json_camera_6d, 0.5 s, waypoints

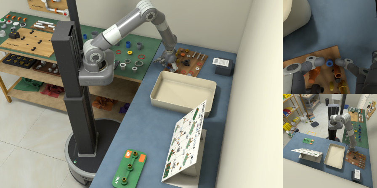R 207 -191 2163, 4 64 77, -67 -55 50, 28, tips 0 -27 158, 30 124 157, 0 24 160, -30 124 157. Base. Camera 1413, 0 -70 -71
{"arm": {"position": [0.207, -0.191, 2.163], "rotation": [-0.740, 0.536, -0.406, -0.671, -0.549, 0.499], "gripper": 0.028, "thumb": [0.000, -0.027, 0.158], "index": [0.030, 0.124, 0.157], "middle": [0.000, 0.024, 0.160], "ring": [-0.030, 0.124, 0.157]}, "base": [0.000, 0.000, 0.000]}

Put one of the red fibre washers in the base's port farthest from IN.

{"arm": {"position": [0.207, -0.191, 2.163], "rotation": [-0.741, 0.536, -0.406, -0.670, -0.549, 0.499], "gripper": 0.016, "thumb": [0.000, -0.020, 0.158], "index": [0.030, 0.125, 0.157], "middle": [0.000, 0.018, 0.160], "ring": [-0.030, 0.125, 0.157]}, "base": [0.000, 0.000, 0.000]}
